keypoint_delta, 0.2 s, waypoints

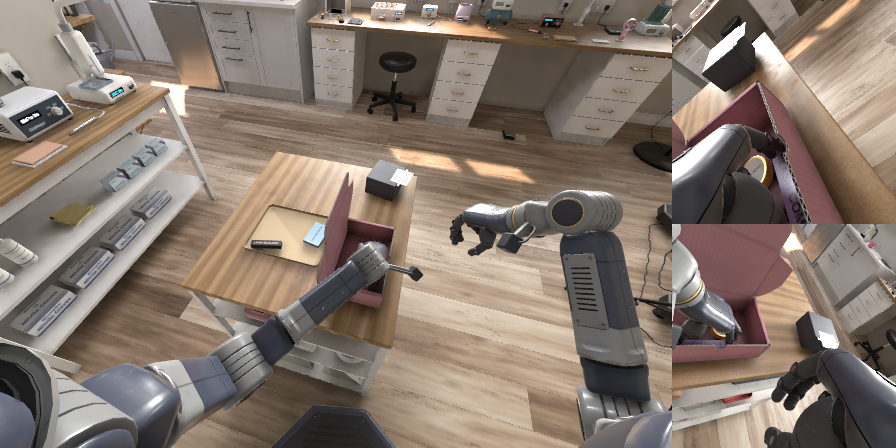R 294 507 362, 0 100 0, -52 0 86, 24, tips 15 27 124, 24 66 126, 6 67 125, -10 40 66, -21 39 60. L 109 687 401, 0 100 0, -27 0 -96, 96, tips 15 12 123, 24 -105 125, 7 -106 126, -10 -40 66, -22 -39 59. Base. Head 4 50. Camera 1510, 0 77 64, 100 0 0

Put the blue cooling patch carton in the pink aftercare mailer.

R500500500498501504503501497t500500500i500500500m500500500r500500500l500500500 L498448498500499500502499499t500495503i500503501m500502500r500500500l501500501 B500500500 E499500
